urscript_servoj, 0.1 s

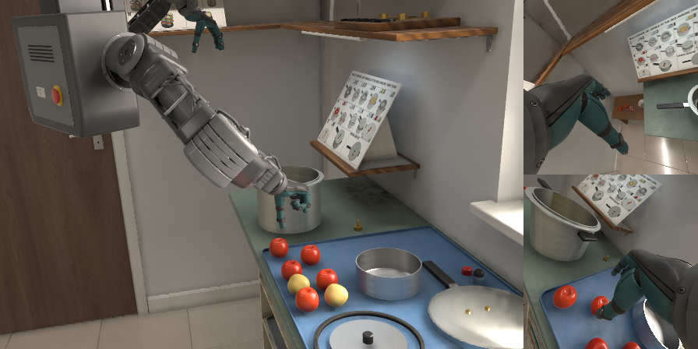R joints -32 66 -12 128 -2 -40 68, 387 -318 147, 18 4 -98, 98 3 18, 52, tips 15 1 125, 15 92 125, 6 44 74, -10 40 66. L joints 72 46 -39 103 57 -102 37, 579 264 562, 0 0 -100, -100 0 0, 96, tips 15 12 123, 21 -106 124, 4 -106 125, -13 -107 122. Torso joints 564. Base. Camera -531 -1239 687, 63 71 -31, 74 -67 -6
servoj([-0.5651, 1.1535, -0.2040, 2.2319, -0.0403, -0.6904, 1.1948]) # right
rq_move(117) # right
set_thumb([0.015, 0.001, 0.125]) # right
set_index([0.015, 0.092, 0.125]) # right
set_middle([0.006, 0.044, 0.074]) # right
set_ring([-0.010, 0.040, 0.066]) # right
servoj([1.2630, 0.8066, -0.6857, 1.8042, 0.9976, -1.7755, 0.6516]) # left
rq_move(0) # left
set_thumb([0.015, 0.012, 0.123]) # left
set_index([0.021, -0.106, 0.124]) # left
set_middle([0.004, -0.106, 0.125]) # left
set_ring([-0.013, -0.107, 0.122]) # left
set_torso([0.564])
set_base([0.000, 0.000, 0.0000])

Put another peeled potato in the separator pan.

servoj([-0.6913, 1.0727, -0.1109, 2.2455, -0.1222, -0.7546, 1.3076]) # right
set_thumb([0.015, 0.001, 0.124]) # right
set_ring([-0.010, 0.041, 0.065]) # right
servoj([1.2639, 0.8065, -0.6862, 1.8039, 0.9971, -1.7762, 0.6513]) # left
set_base([0.000, 0.000, -0.0002])
